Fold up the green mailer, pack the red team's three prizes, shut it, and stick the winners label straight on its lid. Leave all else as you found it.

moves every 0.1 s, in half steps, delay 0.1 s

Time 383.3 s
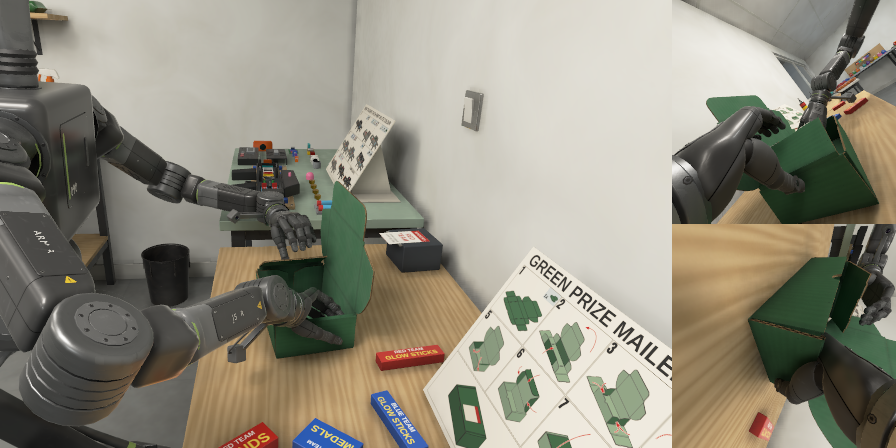C520 R500629444578561514473513595006t512532623i521553625m505553624r488554621l473552609e439573347 L477610490532563429475578558080t514506624i521411625m504410625r488409621l473414610e387592566

L501506504i500512500m500512500r500513500l500506499
L501508507t501495501i501500500m500499500r500504500l499497499
L503510506t501490502i500498500m500497500
L504510507
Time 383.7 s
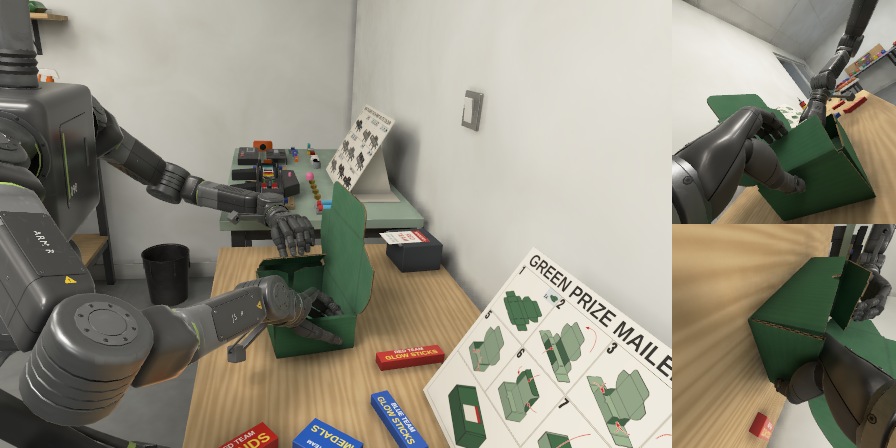C520 R500629444578561514473513596006t512532623i521553625m505553624r488554621l473552609e439573347 L477612492532563429475578558071t515502625i521417625m504415625r488419621l472417609e387593565

L504510507t500491501i500503500m500501500r500502500l500501500
L504508507i500503500
L504506504
L506504503t499497500i500502500m500501500l500501500
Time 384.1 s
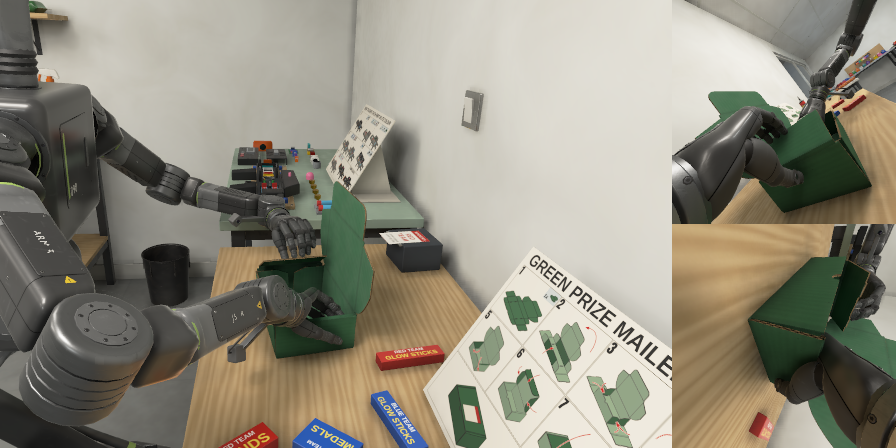C520 R500629444578561514473513596006t512532623i521553625m505553624r488554621l473552609e439573347 L477613493531563429475578557062t516495626i521419625m504416625r488420621l472418609e387593565

L506502500503500500500t499497499m500501500r500501500l500502500
L507500493512500505500m500502500
L508500488526500511500t500497500i500502500m500502500r500502500l500502500
L509502483540500518500t500495500i500504500m500504500r500504500l500504500
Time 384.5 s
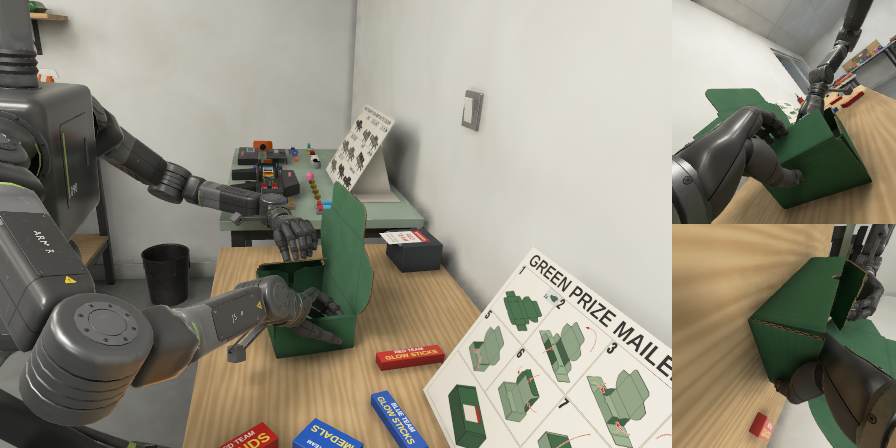C520 R500629444578561514473513596006t512532623i521553625m505553624r488554621l473552609e439573347 L478614493529570435472571564059t516493625i521420625m504418625r488421621l473420609e389590567

L508504482548502521500t500494500i500505500m500504500r500504500l500504500
L511508482553506523500e570412518
L512514484554510521500t500495500i500504500m500503500r500503500l500503500e579416498
Rt505510498 L514520485554512521500t500494500i500504500m500504500r500504500l500504500e580426481
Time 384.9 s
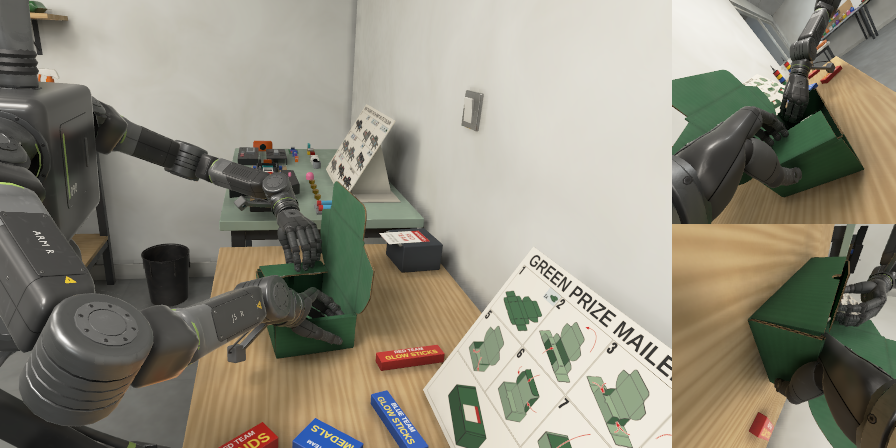C520 R500629444578561514473513596006t512532623i521553625m505553624r488554621l473552609e439573347 L480617490515592463467540586051t516489625i521424625m504422625r488425621l473424609e402573570

L511522488551512518500t499494499i500505499m500504499r500505500l500504500
L507516493535506512500t499494499i500505499m500505499r500505500l500504500
Lt499494499i500505500m500505500r500505500l500504500
Li500504500l500504500
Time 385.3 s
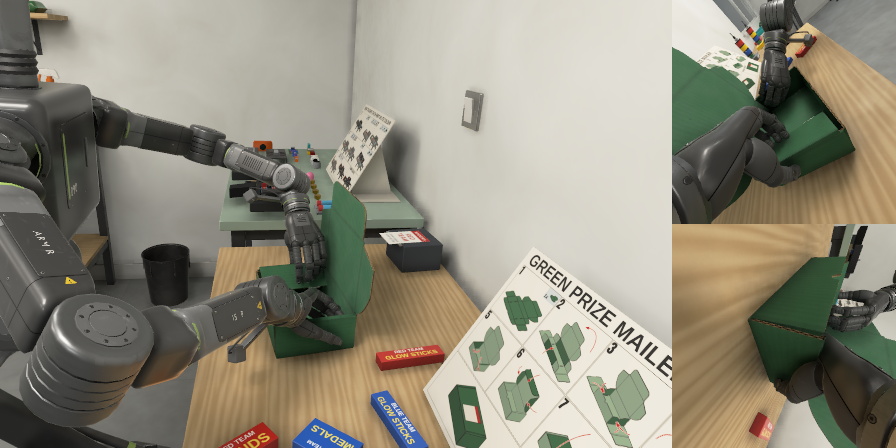C520 R500629444578561514473512595006t514532624i521553625m505553624r488554621l473552609e439573347 L481621490505599487469514594042t516485624i521429625m504427625r488431621l473429609e413565566

Lm500503500r500503500l500503500
Ll500503500
L501500499503502500500t500494500i500502500m500502500
L501508501514504495500t500493500i500503500
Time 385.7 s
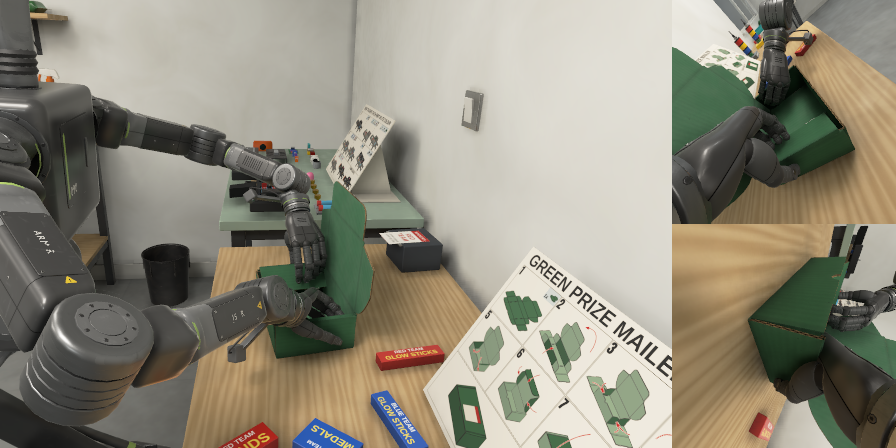C520 R500629444578561514473513595006t514532624i521553625m505553624r488554621l473552609e439573347 L481621490505599487469514594039t516485624i521431625m504429625r488434621l473433609e413565565

L504516504526504484500t500491499i500504500m500503500l500502500
L507516510526500469500t499491499i500506499m500505499l500503500
Rt503510497 L508514515519498456500t499492499i500506499m500505499l500503500
L509514519516496446500t499492499i500507499m500504500l500503500
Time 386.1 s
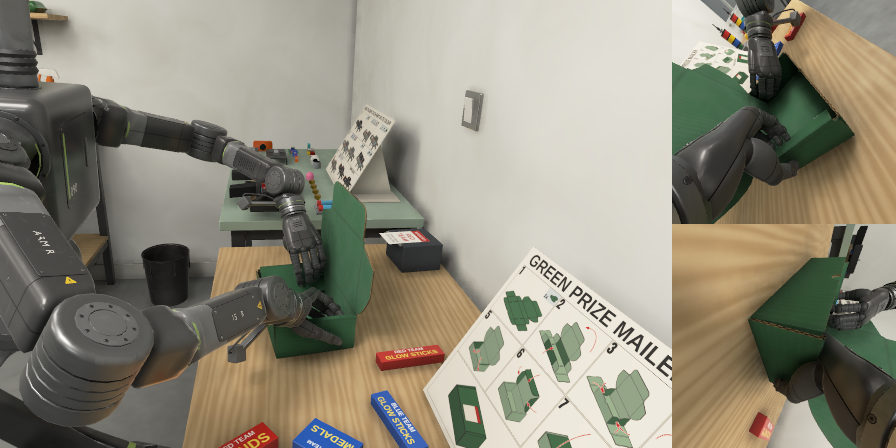C520 R500629444578561514473512596006t514532624i521553625m505553624r488554621l473552609e439573347 L482623493524597503471504596028t516478624i521434625m504433624r488434621l473435609e412563567

L511514515513498440500t499493499i499507499m500503500r500501500l500503500
L515512514512498438500t500494499i499507499m500503500l500503500e441568515
L515512514510496437500t500495499i499507499m500504500l500503500
L518514514507492437500t500493499i500508499r500501500l500503500
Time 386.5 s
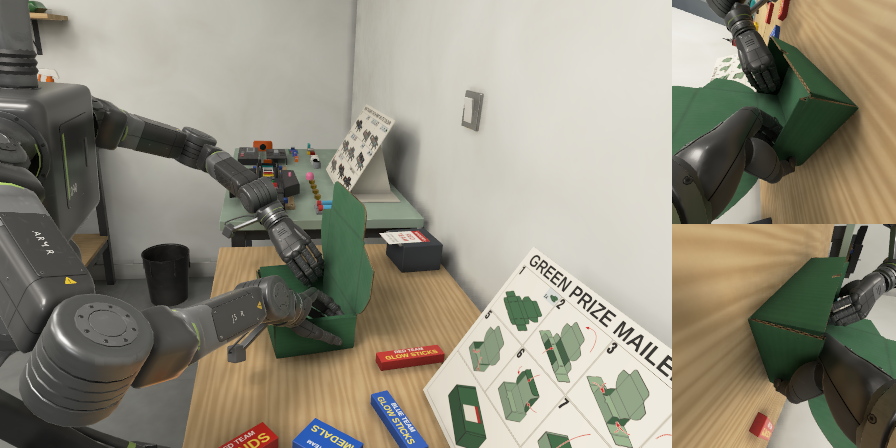C520 R500629444578561514473512596006t514532624i521553625m505553624r488554621l473552609e439573347 L486625495562578511472509596020t516472623i521436625m504437624r488435621l473439609e401574570

L518512514504492442500t500493499i500510498m500503500
L514510512505494463500t500491498i500512497m500504499r500501500l500503500
Lt500490498i499513497m500505499r500501500
hold
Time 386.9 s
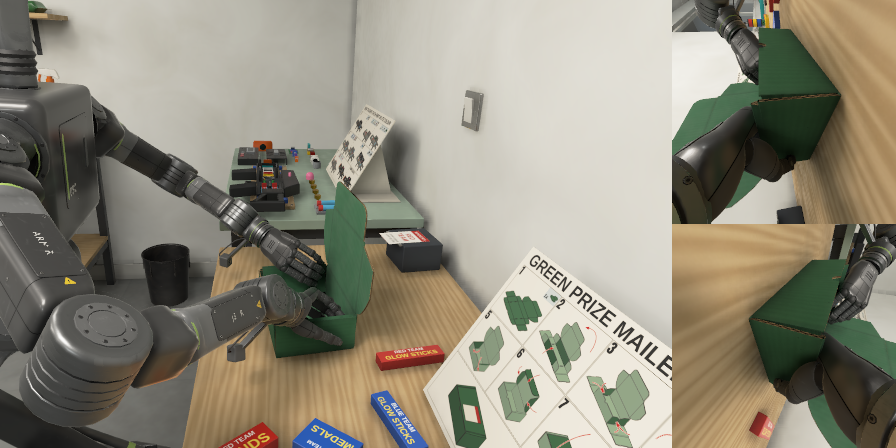C520 R500629444578561513474513596006t514532624i521553624m505553624r488554621l473552609e439573348 L488625495580558514473515595017t516470623i522437626m504439625r488436621l473442609e391588568

Lt500493498i499511497m500503499
L509504510t500497499i500508497m500502499
Lt501495499i500510497r500501500
L509508513501502501500t501489497i499513496m501504498
Rt502511497i500495499 L509510516503504500500t501488497
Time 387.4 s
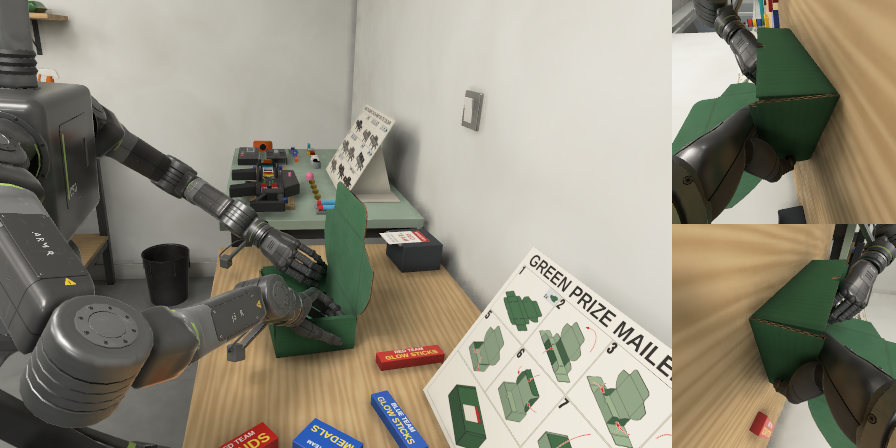C520 R500629444578561513474513596006t514532624i521553624m505553624r488554621l473552609e439574348 L488625495580558514473515595016t515471623i522437626m504440625r488437621l473443609e390588567

L508514515504502502500r500501500
L506516513507500502500t501490497r500501500
L508520512511498503500t502491498i499514496
L509524510515498505500t503492498r500501500
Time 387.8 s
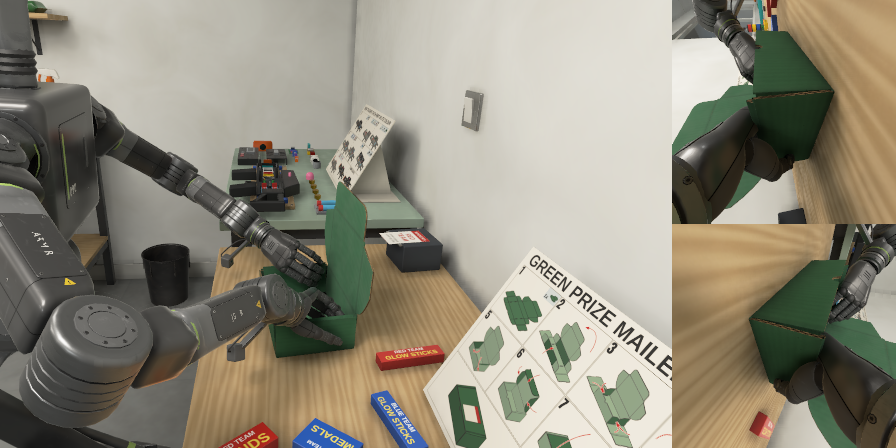C520 R500629444578561513474513596006t513532624i521553625m505553624r488554621l473552609e439574348 L488626496581557512476514596013t514468623i521438626m504440625r488438621l473443609e391587568

L508528509518498508500
L508532509521498508500
L507534507522498507500t502491497i500508497r500501500
L507534507522498507500t502488497i500508498m500503500l500503500
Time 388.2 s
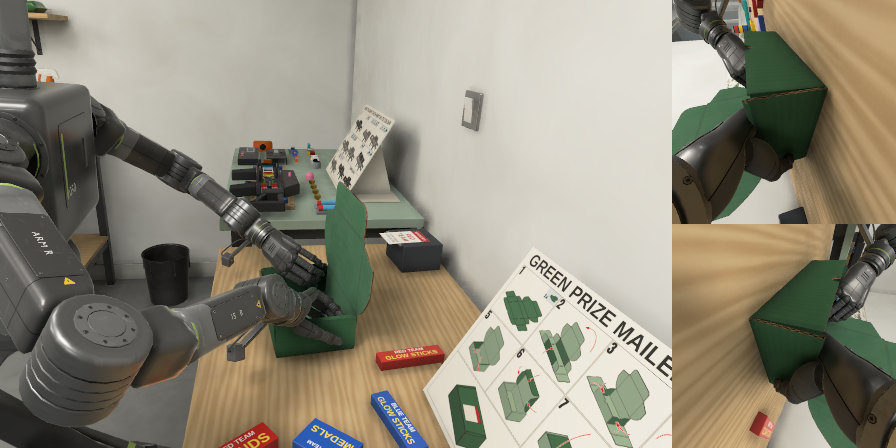C520 R500629444578561513474513596006t513532624i521553625m505553624r488554621l473552609e439574348 L488627496579559519476501597008t514467622i520445624m505443623r488439621l473443609e396583568

L507534507520498504500r500501500
L507534507514498501500i500506498m500503500r500501500l500503500
Lt504488497i500507498m500503500l500503500
Lt504487497r500501500
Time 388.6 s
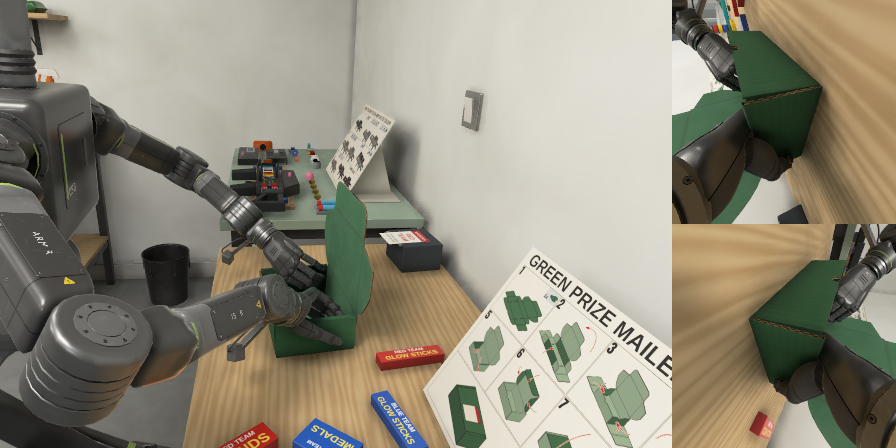C520 R500629444578561513474513596006t513532624i521553625m505552624r488554621l473552609e439574348 L488629496576560525475491596005t513467623i521447624m505446624r488440621l473446609e399582566

Li499507498
Lr500501500
hold
Rt501507498i499496498 L505526509t502491497i500505498
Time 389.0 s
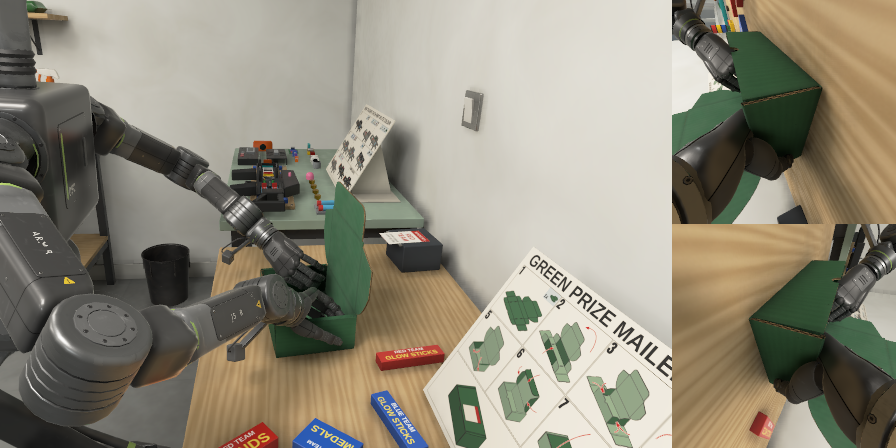C520 R500629444578561513474513596006t513532624i521553625m505552624r488554621l473552609e439574348 L488629496576560525475491596005t513467623i520447625m505447624r488441621l473448609e399582566

R502512496t500502500i500499500 L505520506t501498500i500501500m500501500
R503508497t500499500i500501500m500501500r500501500l500501500 L503512503503500497500t500501500i500499500m500499500r500499500l500499500
R503504500501500499500t500499500i500502500m500502500r500502500l500502500 L501506501500500497500t500501500i500498500m500498500r500498500l500498500
R503500500t501499500i500502500m500503500r500503500l500503500 L501498499500500497500t500501500i500498500m500497500r500497500l500497500
R503498500501500499500t500498500i500503500m500503500r500503500l500503500 L501496499t500502500i500497500m500497500r500496500l500497500
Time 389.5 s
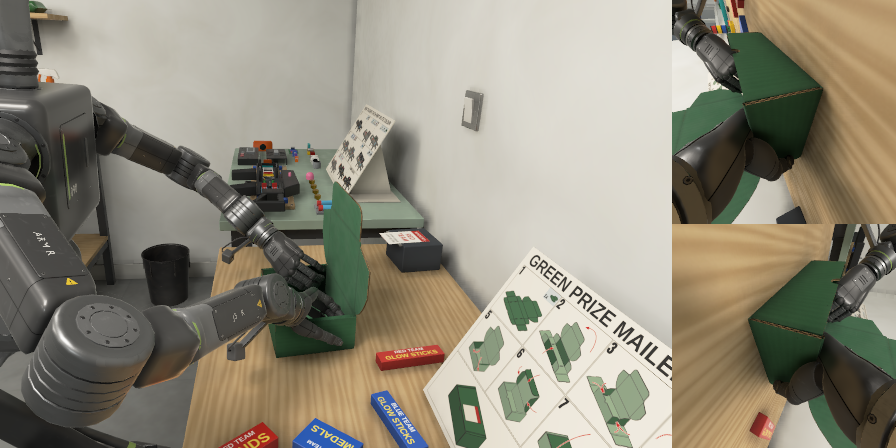C520 R500629444578562513474513596010t513529624i521554625m505554624r488556621l473553609e439574348 L488629496575561524476491597010t512470624i520445625m505445624r488440621l473446609e400582567

R499488499t501494500i500509500m500509501r500509500l500506500 L499490499t501505500i500492500m500492500r500495500l500494500
R480462496t501494500i500510500m500509501l500509500 L486474496t502505500i501491500m500492501l500491500
R461434492501504504500t502495500m500508501r500507500 L473454494500498500500m500493501
R448416485503518519500t501501500l500508500 L459438491496494504500t502500501l500492500
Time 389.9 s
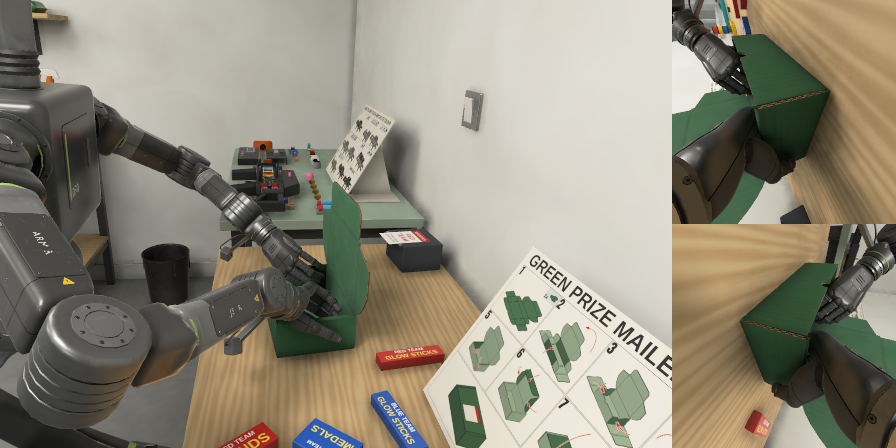C520 R497622443577562512475512596025t514523624i521564625m505563625r488565621l473562609e438571345 L486624495575561525475491596023t514475624i521436625m505437625r488435621l473437609e399581568

R447416475507532532500t501504500l499506500 L452432492491486511500t501497500m500498500l499495500
R452426465509538543500t500505500m499501500 L451436496485478519500i500499500
R457442450507532550500 L455446501480472526500t500497500
R461456424499514550500t500502500 L461456508477468529500
